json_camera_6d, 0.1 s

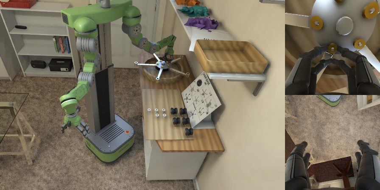R -410 224 1233, -7 75 65, 98 18 -11, 126, tips 18 -74 147, 18 74 147, -18 74 147, -18 -74 147. L 269 -361 2139, -7 76 65, -88 -35 31, 19, tips 18 17 146, 18 -18 146, -18 -5 141, -18 5 141. Base. Camera 1978, 7 -75 -65
{"right": {"position": [-0.410, 0.224, 1.233], "rotation": [0.200, -0.630, 0.750, 0.977, 0.185, -0.106], "gripper": 0.126, "thumb": [0.018, -0.074, 0.147], "index": [0.018, 0.074, 0.147], "middle": [-0.018, 0.074, 0.147], "ring": [-0.018, -0.074, 0.147]}, "left": {"position": [0.269, -0.361, 2.139], "rotation": [-0.461, 0.550, -0.697, -0.885, -0.345, 0.314], "gripper": 0.019, "thumb": [0.018, 0.017, 0.146], "index": [0.018, -0.018, 0.146], "middle": [-0.018, -0.005, 0.141], "ring": [-0.018, 0.005, 0.141]}, "base": [0.000, 0.000, 0.000]}

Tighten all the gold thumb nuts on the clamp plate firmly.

{"right": {"position": [-0.411, 0.224, 1.233], "rotation": [0.200, -0.630, 0.750, 0.977, 0.183, -0.107], "gripper": 0.126, "thumb": [0.018, -0.074, 0.147], "index": [0.018, 0.074, 0.147], "middle": [-0.018, 0.074, 0.147], "ring": [-0.018, -0.074, 0.147]}, "left": {"position": [0.271, -0.362, 2.137], "rotation": [-0.559, 0.512, -0.652, -0.827, -0.405, 0.391], "gripper": 0.004, "thumb": [0.018, -0.013, 0.130], "index": [0.018, 0.024, 0.120], "middle": [-0.018, 0.021, 0.123], "ring": [-0.018, -0.021, 0.124]}, "base": [0.000, 0.000, 0.001]}
